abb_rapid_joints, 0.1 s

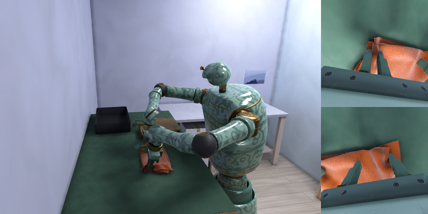R joints 113 20 -108 97 -118 86 -127, 545 -58 45, 17 0 -99, -1 -100 0, 67. L joints 106 37 -102 105 -118 76 -131, 544 111 29, 17 -21 -96, 0 -98 21, 14. Torso joints 208. Base. Camera 685 1132 677, -18 -94 -30, -98 18 1
T_ROB_R: MoveAbsJ [113.4,19.6,-107.8,96.8,-117.5,85.7,-126.9], vmax, fine, tool0;
T_ROB_R: g_MoveTo 67.3;
T_ROB_L: MoveAbsJ [105.6,36.8,-101.7,104.7,-118.1,75.9,-130.9], vmax, fine, tool0;
T_ROB_L: g_MoveTo 14.4;
Set_torso [207.8];
Set_base [0.0,0.0,0.0];

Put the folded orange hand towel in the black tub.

T_ROB_R: MoveAbsJ [113.2,18.6,-107.7,95.6,-117.4,85.7,-127.1], vmax, fine, tool0;
T_ROB_R: g_MoveTo 64.8;
T_ROB_L: MoveAbsJ [105.4,36.6,-101.9,104.6,-118.2,75.9,-130.9], vmax, fine, tool0;
T_ROB_L: g_MoveTo 10.3;
Set_base [0.2,0.0,0.0];
